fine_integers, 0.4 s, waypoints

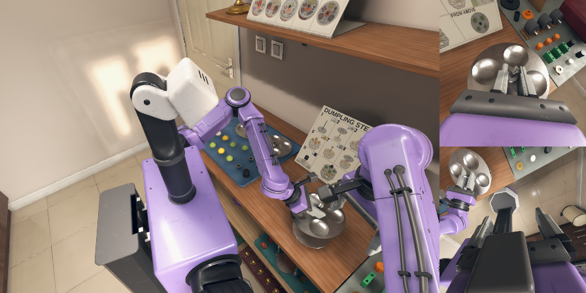R 369 -209 398, 0 0 -100, 0 -100 0, 94. L 465 -35 149, 68 -31 -67, -42 -91 0, 23. Base. Camera 67 -373 863, 18 73 -66, 94 -32 -10
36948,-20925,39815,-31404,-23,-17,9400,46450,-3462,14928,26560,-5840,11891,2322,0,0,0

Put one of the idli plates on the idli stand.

36938,-20930,39813,-31403,-24,-17,9400,46373,-3525,8003,26546,-5862,11876,18,-10,-1,1
